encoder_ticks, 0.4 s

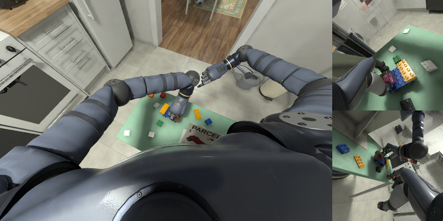R joints 40 66 -56 83 128 -76 -120, 449 -321 113, 18 33 -93, -40 89 23, 52, tips 15 1 124, 15 92 125, 6 44 74, -10 40 66, -21 39 60. L joints 62 -17 -98 63 91 -108 -136, 325 -106 63, 0 2 -100, 75 -67 -1, 25, tips 12 -28 124, 22 -67 125, 6 -68 125, -10 -43 56, -22 -41 51. Torso joints 708. Base. Head -13 67. Camera 106 -13 655, 38 -8 -92, -22 -98 0
2502,2801,1407,2989,3507,1186,679,52,15,1,124,15,92,125,6,44,74,-10,40,66,-21,39,60,2757,1853,936,2761,3080,821,502,25,12,-28,124,22,-67,125,6,-68,125,-10,-43,56,-22,-41,51,708,0,0,2048,1906,2814

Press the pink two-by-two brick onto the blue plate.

2502,2801,1407,2989,3507,1186,680,52,15,1,124,15,92,125,7,44,75,-10,40,65,-21,39,60,2755,1850,935,2759,3079,822,502,10,16,-69,104,20,-45,117,5,-45,114,-10,-43,56,-21,-41,51,708,0,0,2048,1906,2814
